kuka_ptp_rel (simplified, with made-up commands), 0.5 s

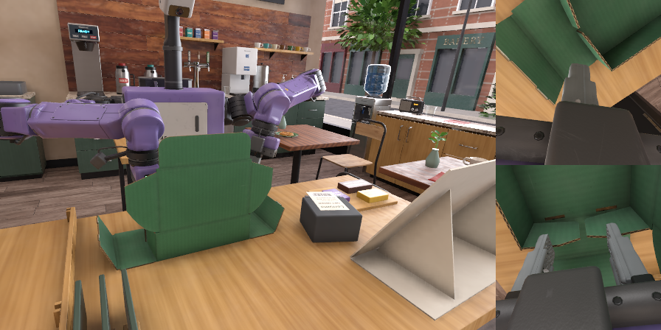R joints 96 43 90 100 -48 -113 1, 505 -157 77, 1 0 -100, 100 5 1, 61. L joints 125 44 64 109 -38 -80 38, 473 109 121, 5 -27 -96, -65 -74 18, 0. Torso joints 683. Base. Camera 1132 -217 401, -85 41 -31, 42 91 5

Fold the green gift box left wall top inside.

R: PTP_REL {A1 -0.08, A2 0.09, A3 0.03, A4 0.01, A5 -0.07, A6 0.06, A7 -0.11}
R: GRIP(61.2)
L: PTP_REL {A1 2.09, A2 5.22, A3 -11.17, A4 0.36, A5 -3.17, A6 2.35, A7 21.66}
